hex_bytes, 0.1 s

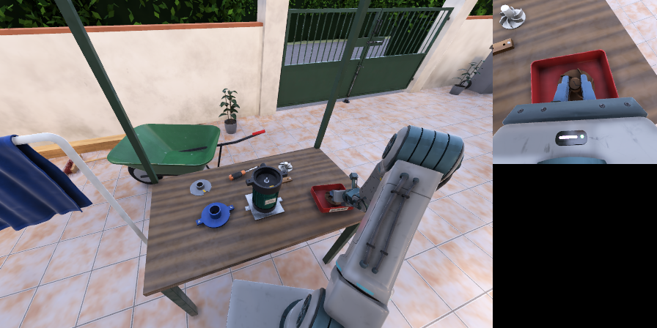R 436 695 550, 0 71 70, 100 -1 2, 22. Base. Head 7 42. Camera 750, 0 67 74, 100 0 0

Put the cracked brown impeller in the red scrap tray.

7D57FE82E800800800FF2800800800800800
